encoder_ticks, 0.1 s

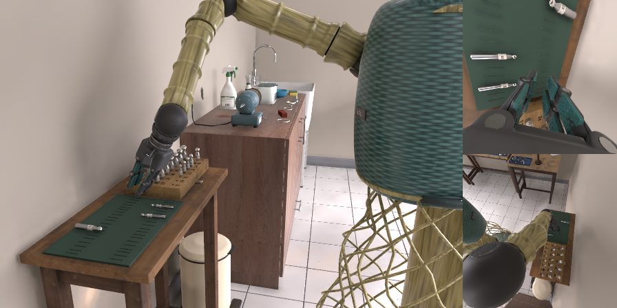R joints 116 18 40 105 72 55 32, 802 -94 87, 45 -22 -86, 75 -43 50, 22. Torso joints 693. Camera 631 942 510, -9 -95 -31, -100 9 0
3363,2251,2501,3246,2862,2675,2418,22,693

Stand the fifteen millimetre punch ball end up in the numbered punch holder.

3355,2234,2511,3183,2990,2650,2139,22,693
